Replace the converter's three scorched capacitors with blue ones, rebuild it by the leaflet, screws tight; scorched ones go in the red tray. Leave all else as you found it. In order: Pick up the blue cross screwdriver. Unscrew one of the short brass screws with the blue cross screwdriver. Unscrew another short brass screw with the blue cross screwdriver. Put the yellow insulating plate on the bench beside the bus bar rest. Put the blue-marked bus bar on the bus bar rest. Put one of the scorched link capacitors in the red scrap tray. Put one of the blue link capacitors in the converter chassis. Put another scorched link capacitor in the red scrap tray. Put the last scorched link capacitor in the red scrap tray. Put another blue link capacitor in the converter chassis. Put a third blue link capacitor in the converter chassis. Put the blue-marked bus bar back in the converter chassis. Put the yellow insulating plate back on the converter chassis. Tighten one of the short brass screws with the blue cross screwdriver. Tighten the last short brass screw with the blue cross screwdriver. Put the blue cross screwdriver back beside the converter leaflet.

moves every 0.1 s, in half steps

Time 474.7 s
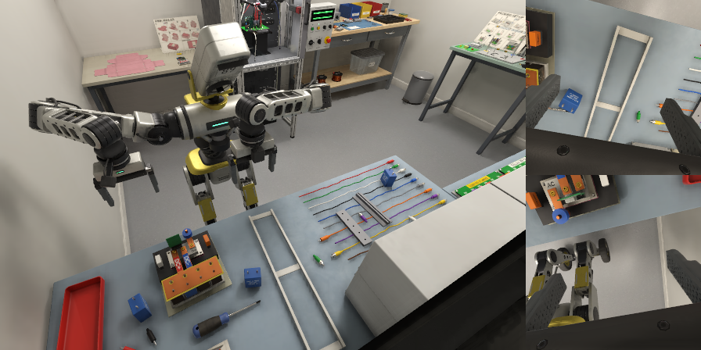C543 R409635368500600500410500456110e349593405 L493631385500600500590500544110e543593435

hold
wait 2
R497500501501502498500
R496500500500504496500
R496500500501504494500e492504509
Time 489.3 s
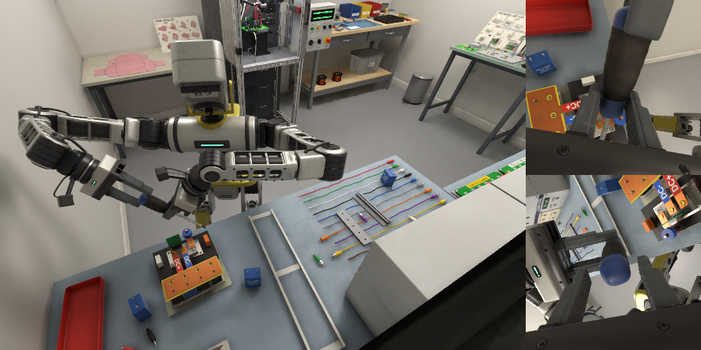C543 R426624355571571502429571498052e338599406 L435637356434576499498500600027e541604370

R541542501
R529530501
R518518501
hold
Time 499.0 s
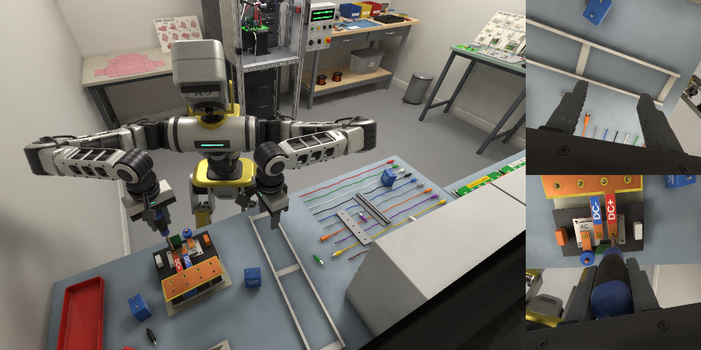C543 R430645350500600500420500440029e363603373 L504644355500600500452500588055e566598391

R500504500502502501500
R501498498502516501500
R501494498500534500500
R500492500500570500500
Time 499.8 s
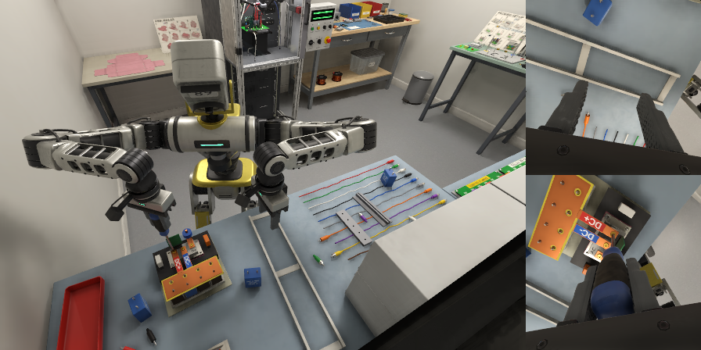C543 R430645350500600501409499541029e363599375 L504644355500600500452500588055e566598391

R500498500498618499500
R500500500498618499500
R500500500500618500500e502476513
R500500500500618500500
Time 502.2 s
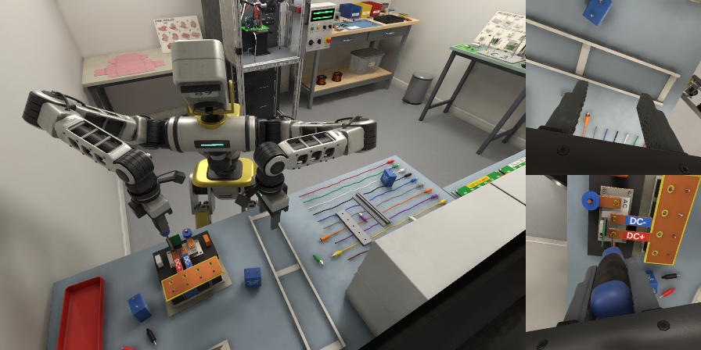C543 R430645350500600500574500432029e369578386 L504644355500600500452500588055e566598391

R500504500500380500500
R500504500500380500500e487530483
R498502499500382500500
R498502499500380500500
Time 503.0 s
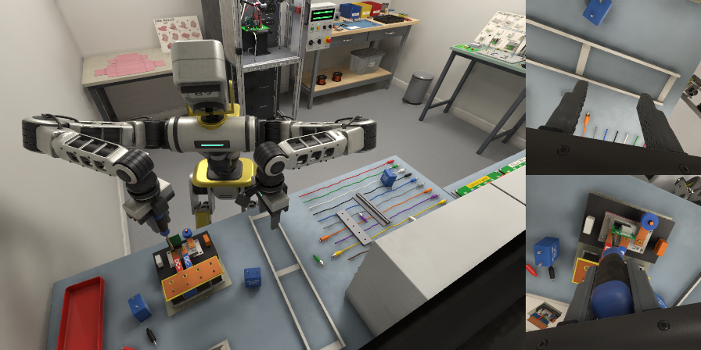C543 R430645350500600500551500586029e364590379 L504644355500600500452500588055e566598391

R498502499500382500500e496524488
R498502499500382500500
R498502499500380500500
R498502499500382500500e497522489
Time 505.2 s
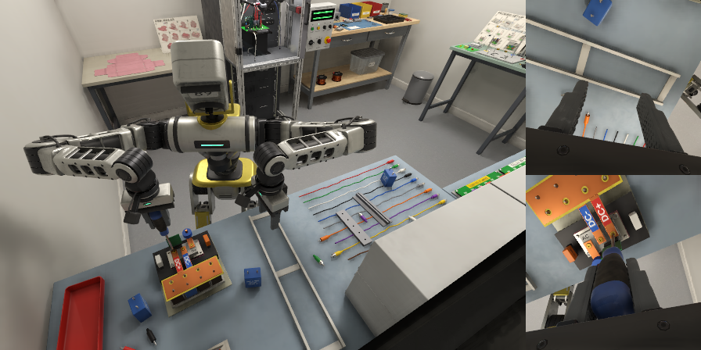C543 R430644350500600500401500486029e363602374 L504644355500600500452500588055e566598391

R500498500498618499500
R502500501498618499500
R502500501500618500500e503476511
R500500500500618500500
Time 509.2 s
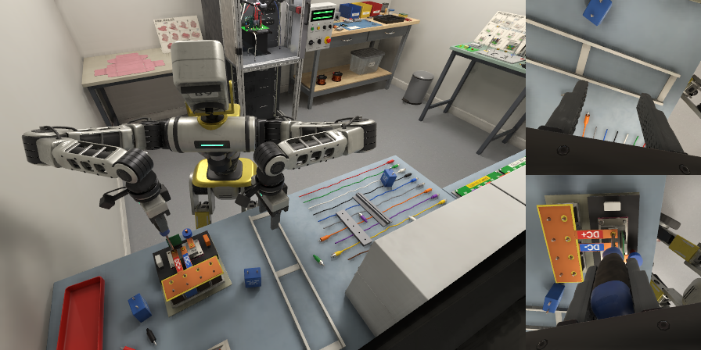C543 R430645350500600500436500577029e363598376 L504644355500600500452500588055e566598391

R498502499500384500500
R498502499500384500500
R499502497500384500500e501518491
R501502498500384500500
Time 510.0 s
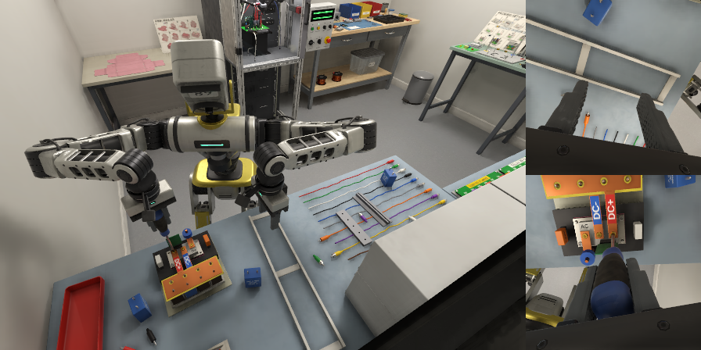C543 R430645350500600500420500439029e363605372 L504644355500600500452500588055e566598391

hold
R500498500500516500500
R500494500500538500500e499486506
R500492500500572500500
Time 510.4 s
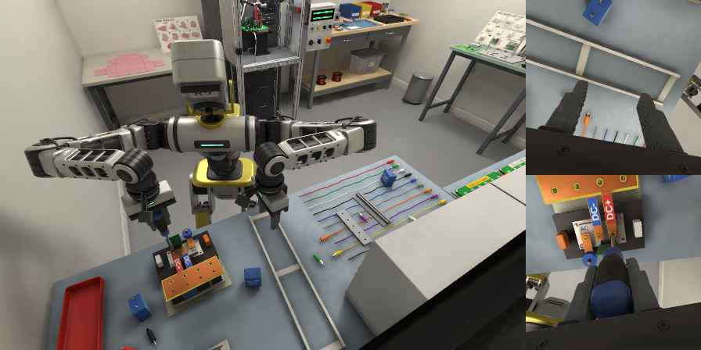C543 R430645350500600500413500450029e363604373 L504644355500600500452500588055e566598391

R500494500500602500500
R502498501498614499500e498478511
R502500501498618499500
R502500501500618500500
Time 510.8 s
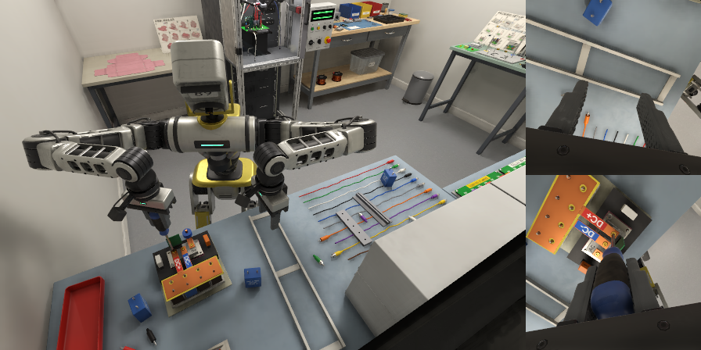C543 R430644350500600500405500530029e363599375 L504644355500600500452500588055e566598391

R500500500500618500500e500476512
R501498498500618500500
R500498500500618500500
R500500500498618499500e502476513
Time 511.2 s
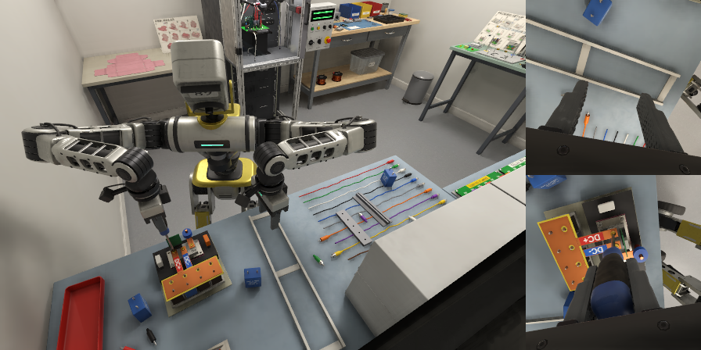C543 R430644350500600500464500593029e364595377 L504644355500600500452500588055e566598391

R500500500498618499500
R500498500500618500500
R501500498500618500500e508474514
R501500498500618500500
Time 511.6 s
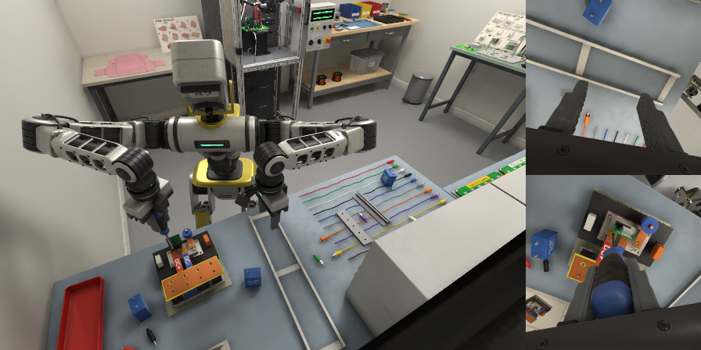C543 R431644350500600500551500586029e365589380 L504644355500600500452500588055e566598391

R500498500500618500500
R500498500500618500500e509470517
R498500499500618500500
R498500499500618500500
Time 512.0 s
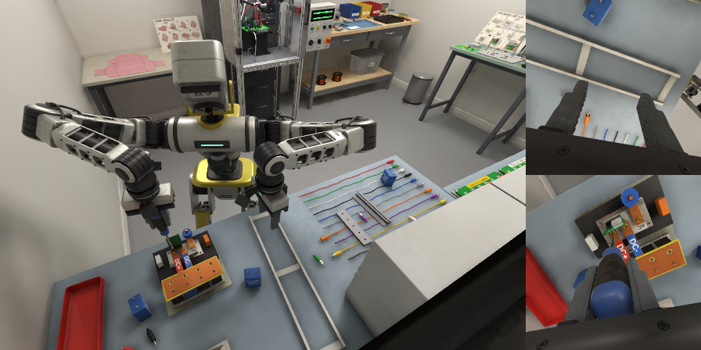C543 R430644350500600500599500514029e367583383 L504644355500600500452500588055e566598391

R500500500500618500500
R500498500499618502500e517466522
R499500502499614502500
R500504500500596500500
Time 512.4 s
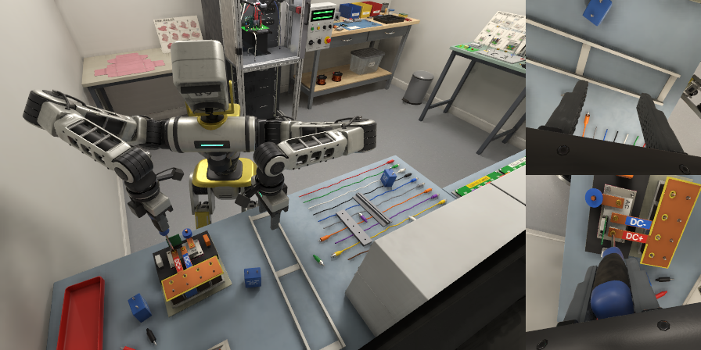C543 R430644350500600500573500432029e370577387 L504644355500600500452500588055e566598391

R500508500500572500500
R500506500500540500500
hold
hold
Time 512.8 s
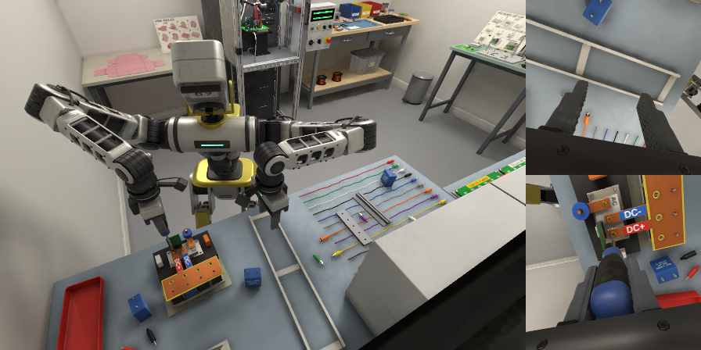C543 R430645350500600500545500411029e372575389 L504644355500600500452500588055e566598391

R500502500500450500500
R500502500500400500500e484524484
R498502499501384498500
R498502499500382500500
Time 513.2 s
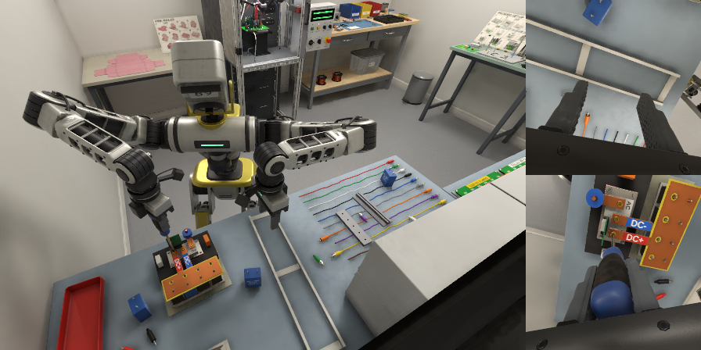C543 R430645350500600500587500451029e369579386 L504644355500600500452500588055e566598391

R500502500500382500500
R501502498500382500500e490526482
R500502500500382500500
R500502500500384500500
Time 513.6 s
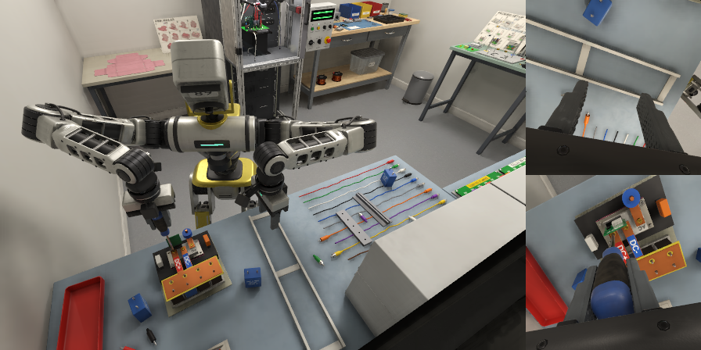C543 R431645350500600500596500527029e366585382 L504644355500600500452500588055e566598391

R500502500500384500500e492526486
R500502500500382500500
R500502500500382500500
R500502500500384500500e493524489
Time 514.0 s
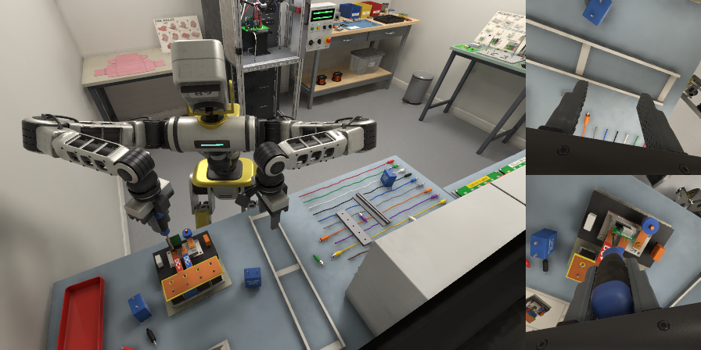C543 R431645350500600500530500595029e364591379 L504644355500600500452500588055e566598391

R498502499500384500500
R498502499500382500500
R498502499500384500500e496524491
R498502499500384500500
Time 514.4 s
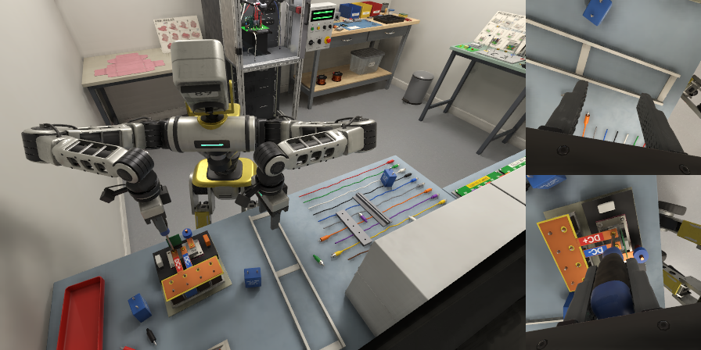C543 R430645350500600500445500584029e363596376 L504644355500600500452500588055e566598391

R498502499500382500500
R498502499500382500500e498518492
R498502499500384500500
R500502500500384500500
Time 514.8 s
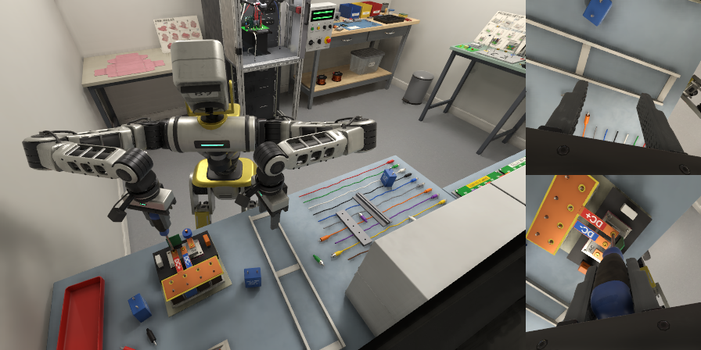C543 R430645350500600500402500520029e363601374 L504644355500600500452500588055e566598391

R501502498500384500500e501520491
R501502498500392500500
R500502500500432500500
R500502500500476500500
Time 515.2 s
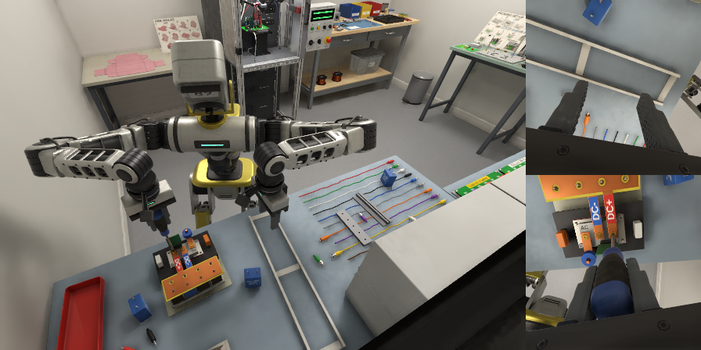C543 R430645350500600500419500441029e363604373 L504644355500600500452500588055e566598391

hold
hold
R500498500500516500500
R500494500500538500500
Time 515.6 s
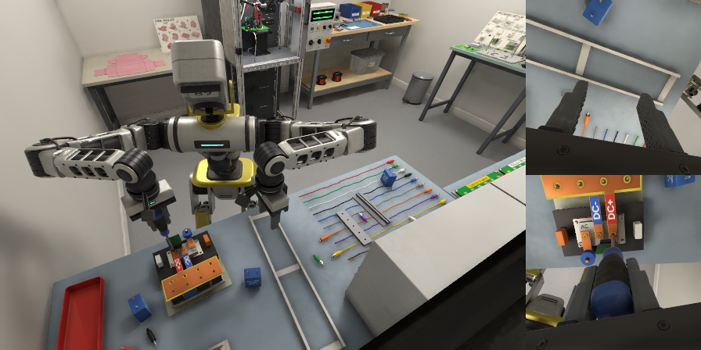C543 R430645350500600500420500441029e363604373 L504644355500600500452500588055e566598391

R500492500500572500500e500480507
R500494500500602500500e501474510
R502498501500614500500
R502500501500616500500
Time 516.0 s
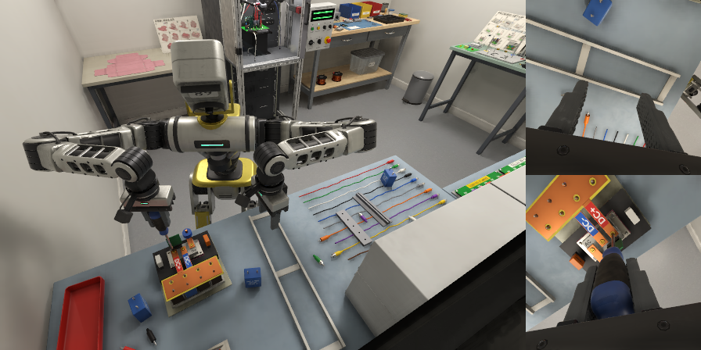C543 R430644350500600500400500508029e363600374 L504644355500600500452500588055e566598391

R502500501498618499500e500478512
R500500500498618499500
R500498500500618500500
R501498498500618500500e505474510
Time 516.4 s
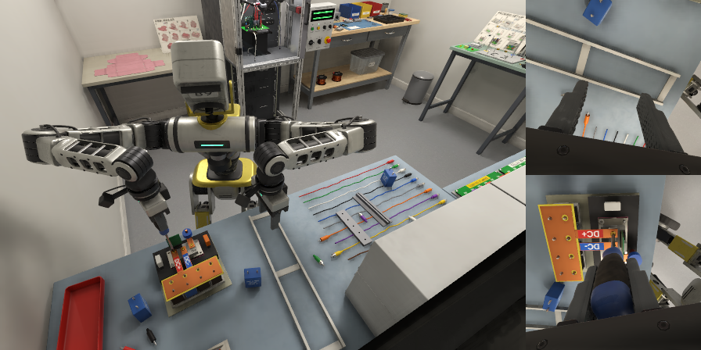C543 R430644350500600500444500583029e364596377 L504644355500600500452500588055e566598391

R501500498500618500500
R500500500500618500500
R500500500498618499500e505474515
R501498498498618499500
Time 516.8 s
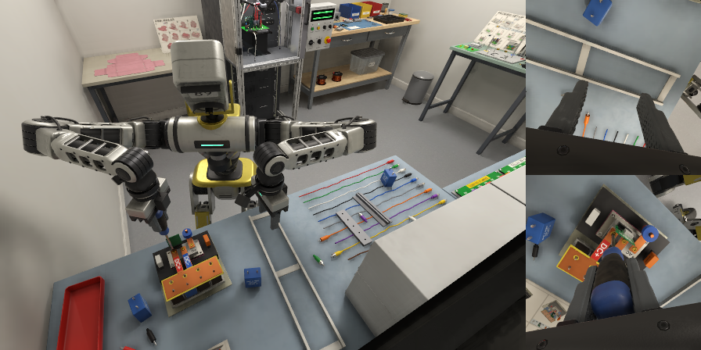C543 R430644350500600500520500598029e365590379 L504644355500600500452500588055e566598391

R500498500500618500500
R500500500500618500500e510472515
R498500499500618500500
R500498500500618500500
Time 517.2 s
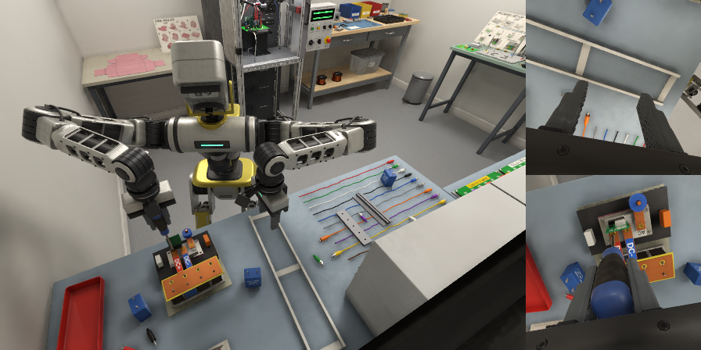C543 R430644350500600500593500535029e366584383 L504644355500600500452500588055e566598391

R500500500500618500500e513468517
R500500500500618500500
R500500500500618500500
R498500499500614500500
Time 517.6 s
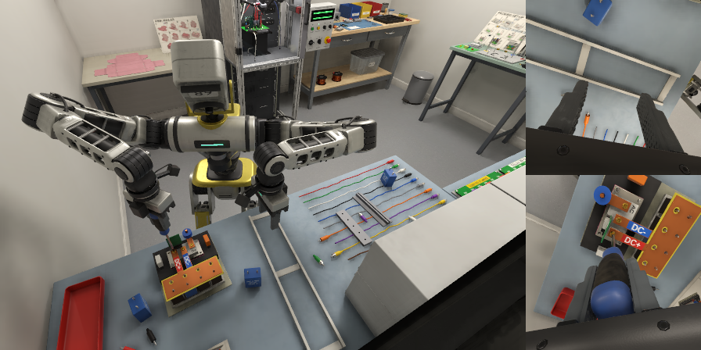C543 R430644350500600500591500459029e369578386 L504644355500600500452500588055e566598391

R498504499500596500500e517474518
R500508500500572500500
R499506502500540500500
hold
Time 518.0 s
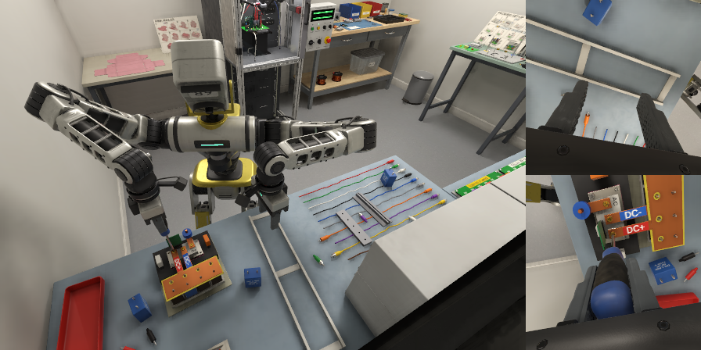C543 R430645350500600500548500412029e372574389 L504644355500600500452500588055e566598391

R500502500500502500500
hold
hold
R500502500500448500500
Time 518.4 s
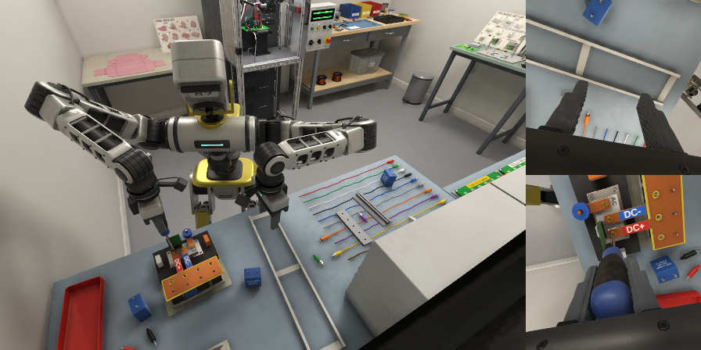C543 R430645350500600500545500411029e372574389 L504644355500600500452500588055e566598391

R500502500500400500500
R501502498500384500500
R501502498500382500500e485530482
R500502500500382500500
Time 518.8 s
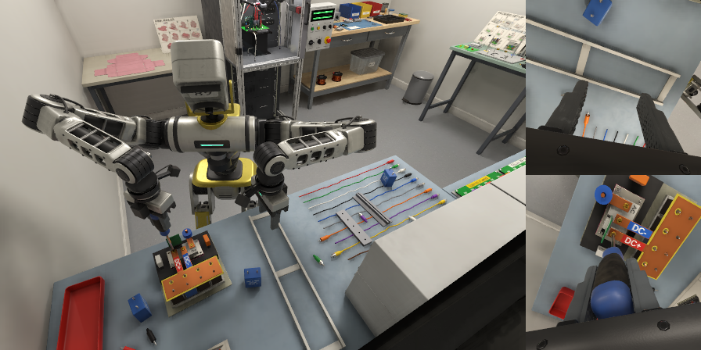C543 R430645350500600500592500461029e368580385 L504644355500600500452500588055e566598391

R500502500500382500500
R500502500500382500500e487528483
R500502500500382500500
R500502500500382500500
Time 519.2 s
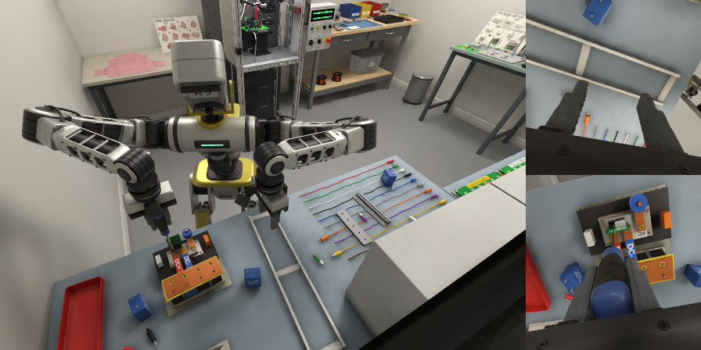C543 R431645350499600500583501556029e366586381 L504644355500600500452500588055e566598391

R498502499501382498500e491526488
R498502499501384498500
R500502500500384500500
R500502500500382500500
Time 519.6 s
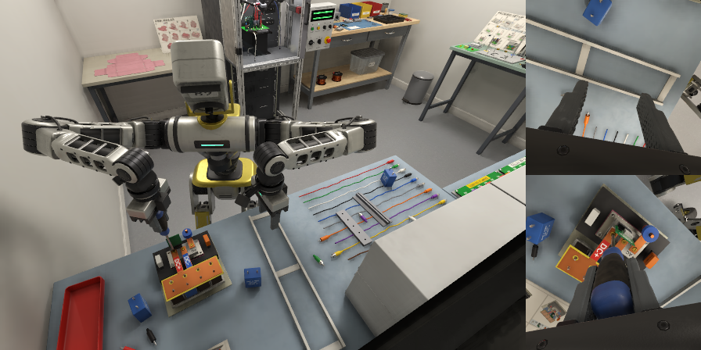C543 R431645350500600500508500600029e364592378 L504644355500600500452500588055e566598391

R500502500500382500500e495522490
R498502499500384500500
R498502499500384500500
R498502499500384500500e498520492
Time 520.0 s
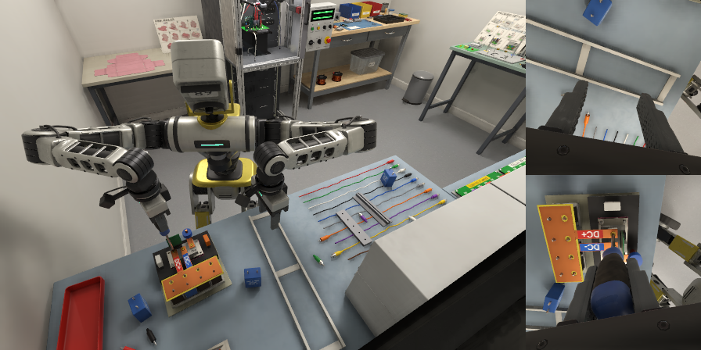C543 R430645350500600500436500577029e363597376 L504644355500600500452500588055e566598391

R498502499500384500500
R500502500500382500500
R500502500500382500500e501520491
R499502497500384500500
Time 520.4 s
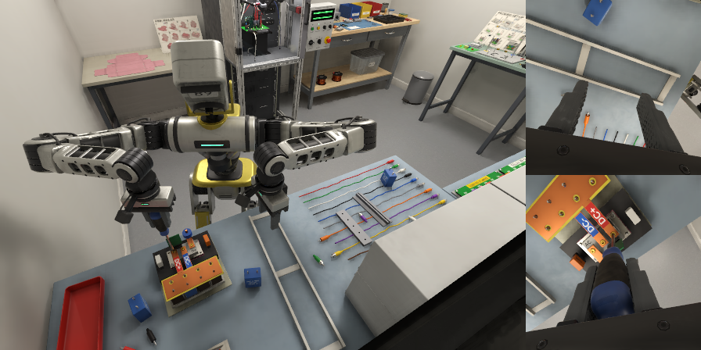C543 R430645350500600500401500487029e363601374 L504644355500600500452500588055e566598391

R499502497500392500500
R501502498500432500500
hold
R500502500
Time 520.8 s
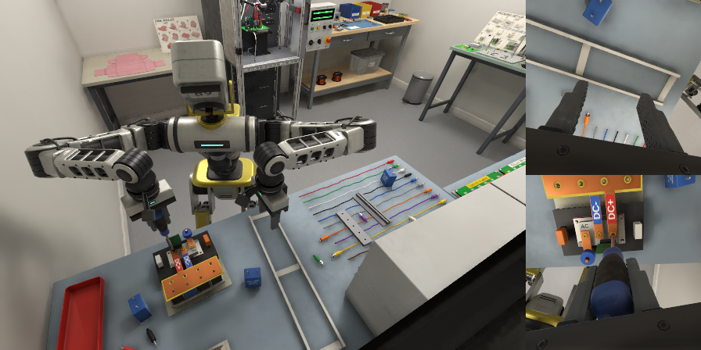C543 R430645350500600500420500440029e363605373 L504644355500600500452500588055e566598391

R500502500500500500500
hold
R500502500500502500500
R500498500500516500500e500488504
R500492500500536500500
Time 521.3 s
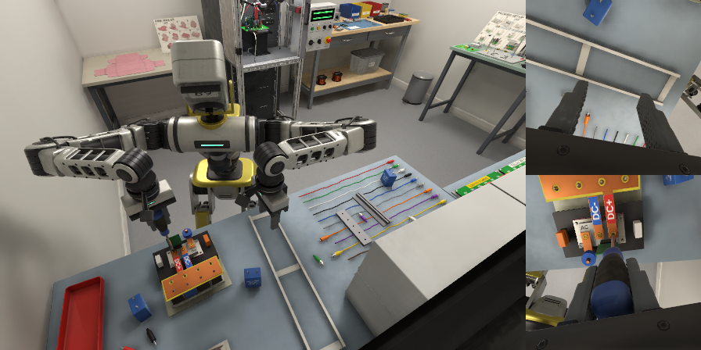C543 R430644350500600500416500446029e363604373 L504644355500600500452500588055e566598391

R500492500500570500500
R502496501500602500500
R502498501498616499500e498478511
R500500500500618500500
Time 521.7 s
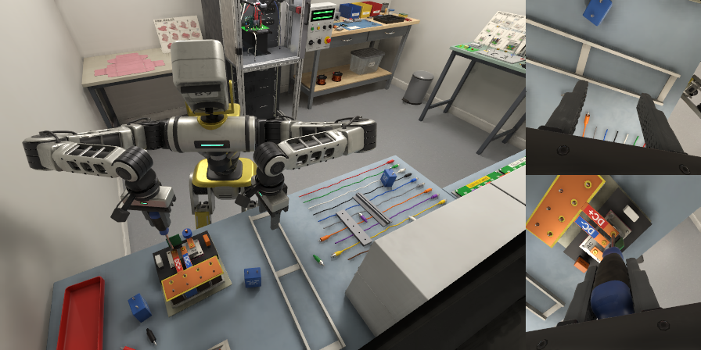C543 R430644350500600500402500520029e363600375 L504644355500600500452500588055e566598391

R500500500500618500500
R500500500500618500500e503476511
R502498501498618499500
R502498501498618499500
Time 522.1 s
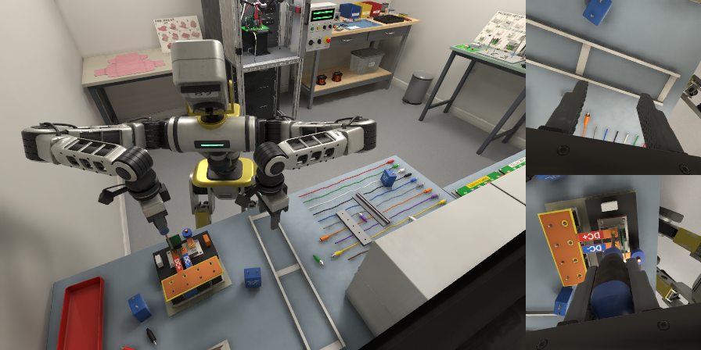C543 R430644350500600500445500583029e364595377 L504644355500600500452500588055e566598391

R501500498500618500500e504474512
R501500498500618500500
R500498500500618500500
R500500500500618500500e505474515
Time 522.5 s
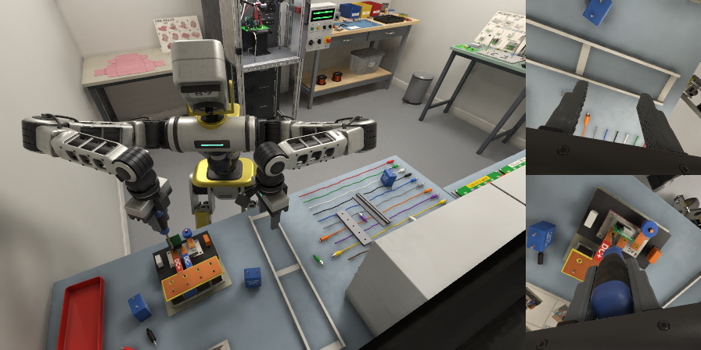C543 R431644350500600500531500595029e365590379 L504644355500600500452500588055e566598391

R499500497500618500500
R500498500500618500500
R500498500500618500500e509472517
R500500500499618502500
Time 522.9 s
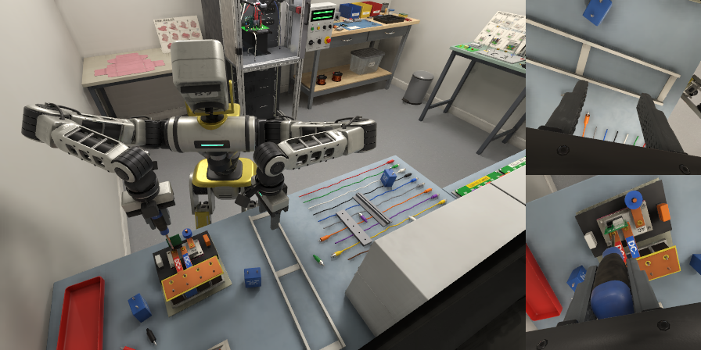C543 R430644350500600500597500524029e366584383 L504644355500600500452500588055e566598391

R500500500499618502500
R498500499500618500500e514470520
R498500499500618500500
R499498502500614500500
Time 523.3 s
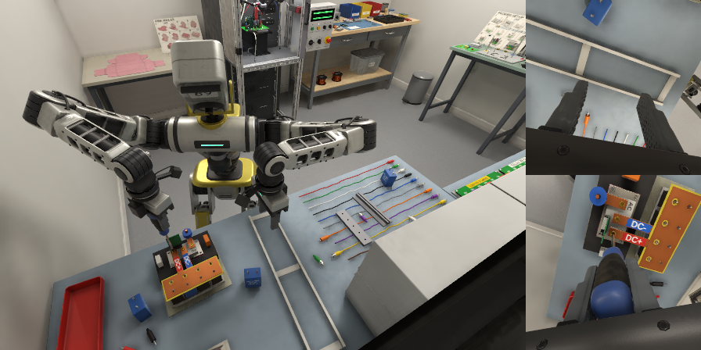C543 R430644350500600500580500439029e370578387 L504644355500600500452500588055e566598391

R499504502500596500500
R500510500500572500500
R500506500500540500500
hold
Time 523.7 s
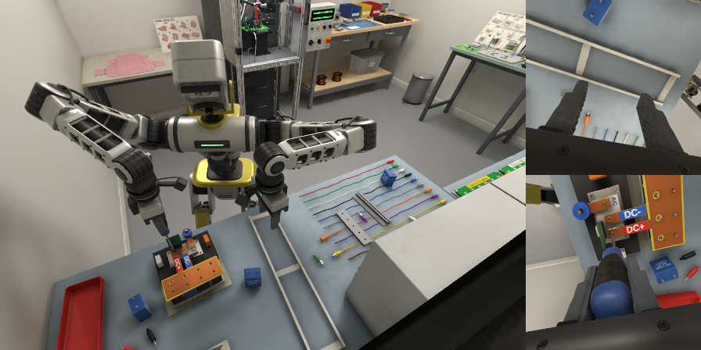C543 R430645350500600500545500411029e372574389 L504644355500600500452500588055e566598391

hold
R500502500500450500500
R500502500500400500500
R501502498500384500500
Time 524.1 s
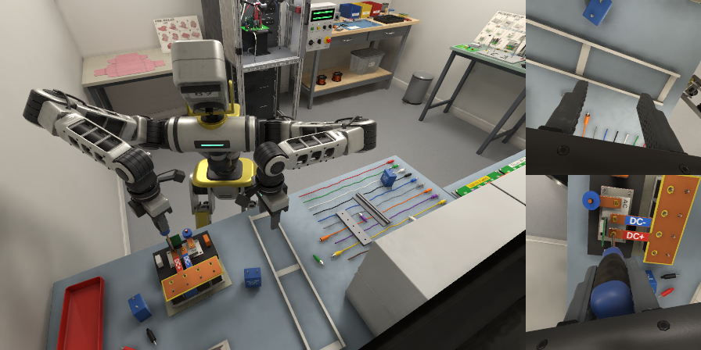C543 R430645350500600500581500441029e370577387 L504644355500600500452500588055e566598391

R501502498500382500500
R500502500500382500500
R500502500500382500500e487528483
R500502500500382500500
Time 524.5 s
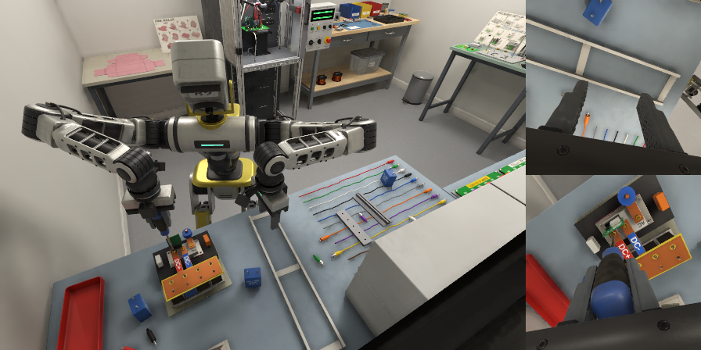C543 R431645350500600500597500526029e367584383 L504644355500600500452500588055e566598391

R500502500500382500500
R500504500501382498500e492528486
R500504500501382498500
R500504500500382500500
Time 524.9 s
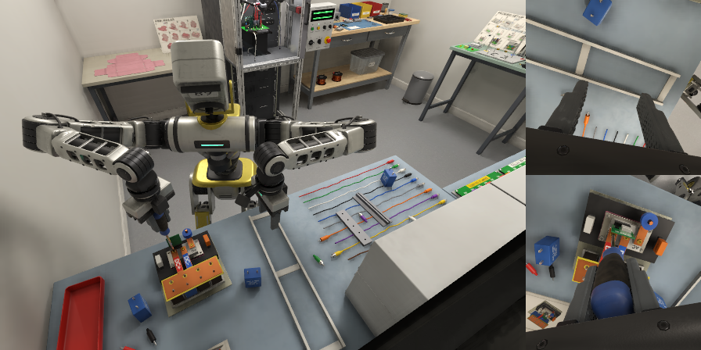C543 R431645350500600500541500591029e365590380 L504644355500600500452500588055e566598391

R500504500500382500500e494524487
R498502499502382501500
R498502499500382500500
R500502500500382500500e496524491
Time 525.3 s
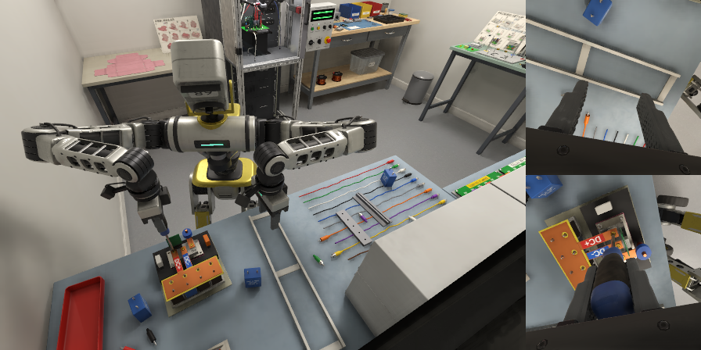C543 R430645350500600500455500589029e363595377 L504644355500600500452500588055e566598391

R500502500500382500500
R500502500502382501500
R498502499502384501500e499520490
R498502499500384500500
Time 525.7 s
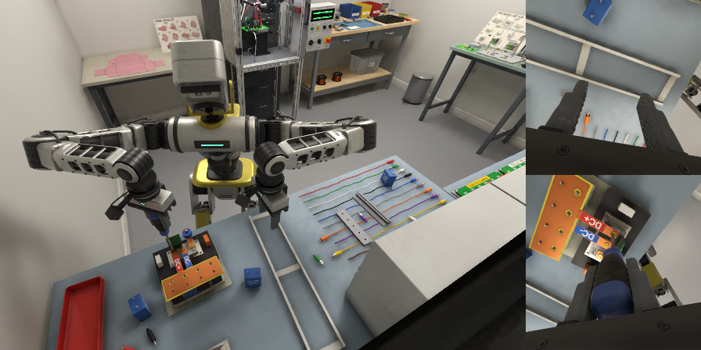C543 R430645350500600500405500532029e363600375 L504644355500600500452500588055e566598391

R498502499500382500500
R498502499500382500500e500518493
R498502499502392501500
R500502500500434500500
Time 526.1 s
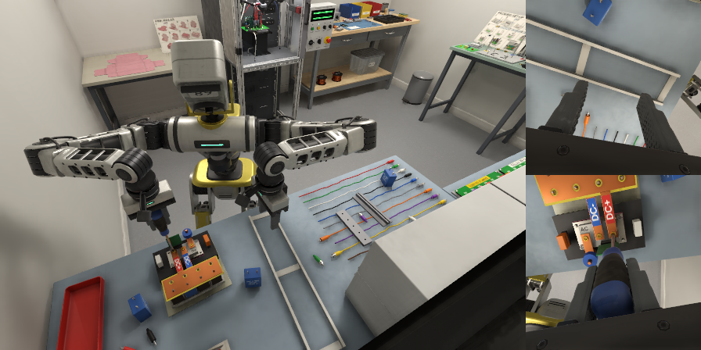C543 R430645350500600500414500448029e363604373 L504644355500600500452500588055e566598391

R500502500500476500500
hold
hold
R500500500
R500494500500502500500
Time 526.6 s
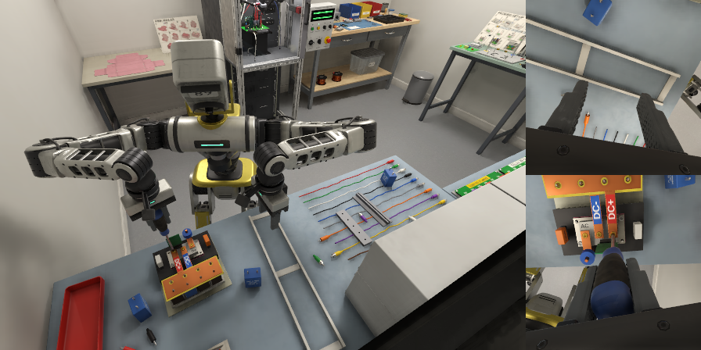C543 R430645350500600500421500439029e363605373 L504644355500600500452500588055e566598391

R500488500500510500500
R503484499500522500500
R504486500500546500500
R503492502500572500500e503480507
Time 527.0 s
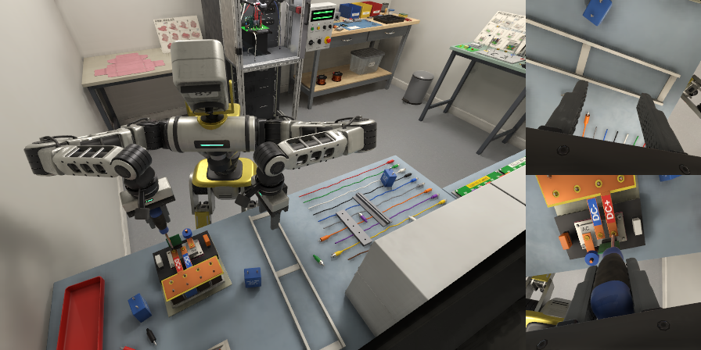C543 R430642350500600500410500456029e364603373 L504644355500600500452500588055e566598391

R503498502500592500500e501476510
R505500503500602500500
R505500503500608500500
R505502503500608500500
